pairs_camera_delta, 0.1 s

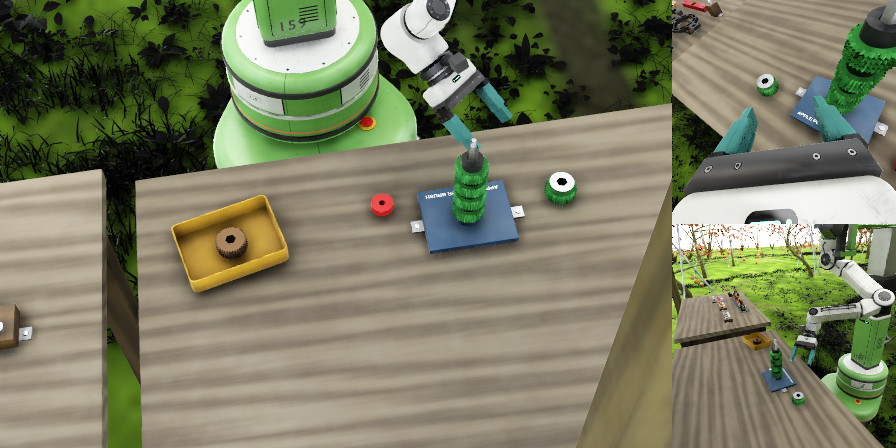R 268 -166 1786, 64 76 13, -67 64 -38, 80. Base. Camera 1522, -6 -56 -83

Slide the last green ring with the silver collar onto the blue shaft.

position x=+50 y=+17 z=+10 rotation rx=-0.1 ry=-1.6 rz=-1.9 | base forward=+0 left=+0 turn_left=+0.0
